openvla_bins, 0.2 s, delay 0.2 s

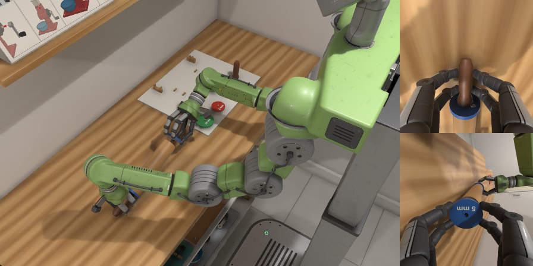R -94 13 1442, -50 85 -16, -39 -38 -84, 46, tips 20 -31 146, 18 31 146, -18 31 146, -18 -31 146. L -264 241 1323, 8 54 84, -83 -43 36, 20, tips 18 16 146, 18 -20 145, -18 -19 146, -18 15 146. Base. Camera 1171, 1 -67 -74

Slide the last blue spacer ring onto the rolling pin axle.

128 130 128 128 129 129 62 128 128 128 128 128 129 128 128 128 128 128 128 128 128 128 128 128 128 10 128 128 128 128 128 128 128 128 128 128 128 128 128 128 128
